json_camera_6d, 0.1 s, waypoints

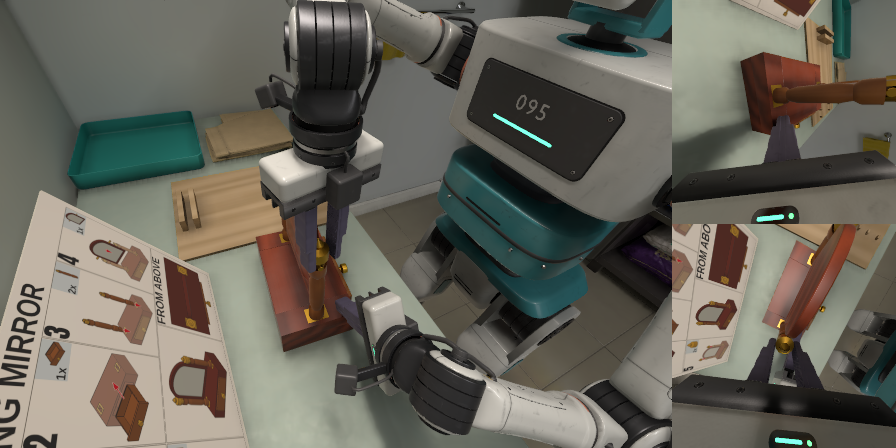R -21 42 429, -6 71 70, 79 -40 47, 31. L 15 146 551, -38 -9 92, -21 -96 -18, 0. Base. Camera 1367, 6 -71 -70
{"right": {"position": [-0.021, 0.042, 0.429], "rotation": [-0.610, -0.582, 0.538, 0.791, -0.395, 0.468], "gripper": 0.031}, "left": {"position": [0.015, 0.146, 0.551], "rotation": [-0.902, 0.260, -0.345, -0.208, -0.962, -0.179], "gripper": 0.000}, "base": [0.000, 0.000, 0.000]}

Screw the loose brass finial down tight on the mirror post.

{"right": {"position": [-0.028, 0.044, 0.429], "rotation": [0.074, -0.698, 0.712, 0.996, 0.092, -0.014], "gripper": 0.024}, "left": {"position": [0.014, 0.153, 0.559], "rotation": [-0.901, 0.268, -0.341, -0.224, -0.961, -0.163], "gripper": 0.000}, "base": [-0.001, 0.000, 0.000]}
